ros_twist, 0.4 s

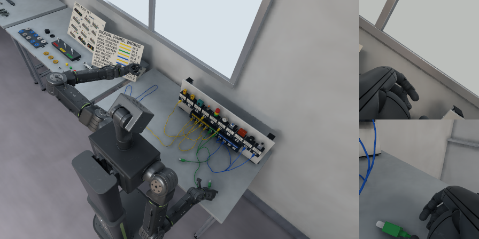R 382 -342 27, 52 28 -81, 48 -88 1, 14, tips 14 21 91, 14 59 92, 5 36 63, -8 34 55, -18 32 50. L 506 403 389, 55 -79 -26, -82 -57 0, 15, tips 14 -21 90, 14 -59 92, 5 -37 62, -9 -34 55, -18 -33 50. Base. Camera -240 -421 1390, 51 33 -79, 66 -74 13

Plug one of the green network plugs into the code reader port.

right_twist: {linear: {x: 0.053, y: 0.025, z: -0.015}, angular: {x: -0.21, y: -0.12, z: 0.14}}
right_gripper: {position: 0.014}
right_thumb: {thumb_x: 0.000, thumb_y: 0.000, thumb_z: 0.000}
right_index: {index_x: 0.000, index_y: 0.000, index_z: 0.000}
right_middle: {middle_x: 0.000, middle_y: 0.000, middle_z: 0.000}
right_ring: {ring_x: 0.000, ring_y: 0.000, ring_z: 0.000}
right_little: {little_x: 0.000, little_y: 0.000, little_z: 0.000}
left_twist: {linear: {x: -0.001, y: 0.000, z: 0.000}, angular: {x: 0.00, y: 0.00, z: 0.00}}
left_gripper: {position: 0.014}
left_thumb: {thumb_x: 0.000, thumb_y: 0.000, thumb_z: 0.000}
left_index: {index_x: 0.000, index_y: 0.000, index_z: 0.000}
left_middle: {middle_x: 0.000, middle_y: 0.000, middle_z: 0.000}
left_ring: {ring_x: 0.000, ring_y: 0.000, ring_z: 0.000}
left_little: {little_x: 0.000, little_y: 0.000, little_z: 0.000}
cmd_vel: {linear: {x: 0.000, y: 0.000}, angular: {z: 0.000}}
